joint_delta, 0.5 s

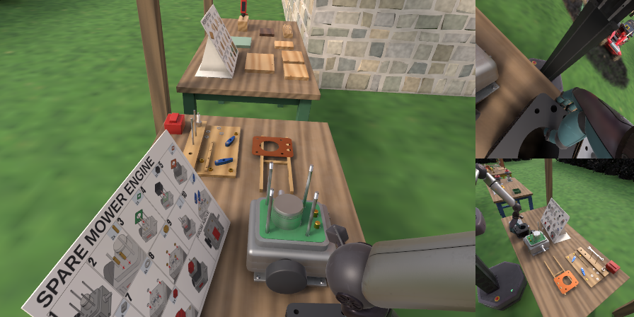R joints -54 74 -42 106 63 57 143, 368 95 58, 24 4 -97, -96 -14 -24, 42, tips 16 22 124, 21 80 125, 4 79 125, -12 77 122, -28 77 109. Torso joints 783. Base. Camera 569 359 628, 4 -81 -59, -100 -6 3

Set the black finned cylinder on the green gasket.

R486462478525477515507485t506550475i499469492m500481495r501491498l500497500 B500500500
